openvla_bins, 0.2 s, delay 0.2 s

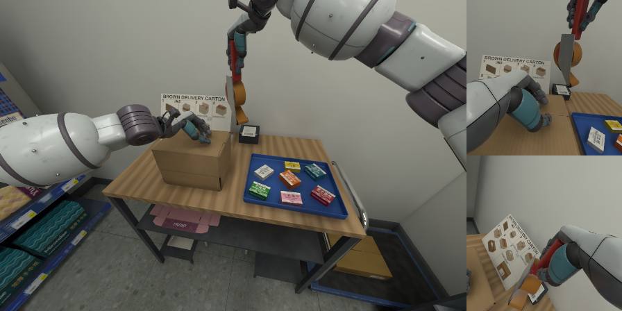R 11 -332 584, -7 67 74, -38 -71 60, 18, tips 22 38 153, 30 76 154, 6 77 155. L -106 -75 614, 62 45 64, 11 76 -65, 24, tips 23 -37 152, 30 -82 155, 6 -80 153. Base. Camera 535, 0 -79 -61

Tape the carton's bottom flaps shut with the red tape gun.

91 124 133 126 115 122 3 129 134 125 128 124 126 128 127 127 128 128 128 128 128 128 57 128 128 128 128 128 128 128 128 128 128 128 128
